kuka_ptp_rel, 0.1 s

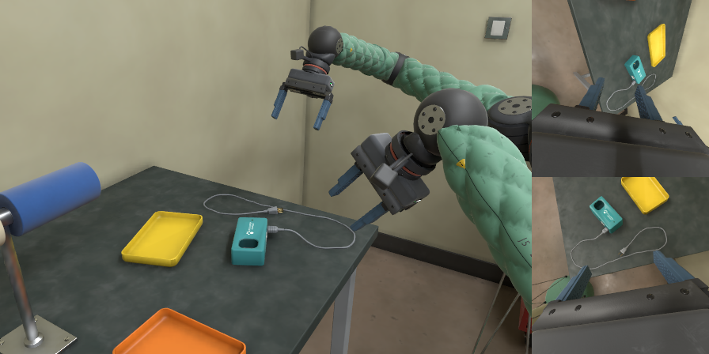R joints 67 99 -45 129 -76 69 -3, 558 -487 235, 50 28 -82, 57 -82 7, 110. L joints 74 28 -52 120 74 -89 101, 671 -59 224, 33 -53 -79, 19 -78 60, 55. Torso joints 497. Camera 1026 462 556, -34 -84 -41, -93 38 0

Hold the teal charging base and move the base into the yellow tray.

R: PTP_REL {A1 -0.30, A2 -2.23, A3 0.42, A4 -0.89, A5 -0.43, A6 1.93, A7 -1.22}
L: PTP_REL {A1 0.89, A2 -1.07, A3 -1.77, A4 0.47, A5 -2.26, A6 -0.42, A7 -1.70}
L: GRIP(50.0)
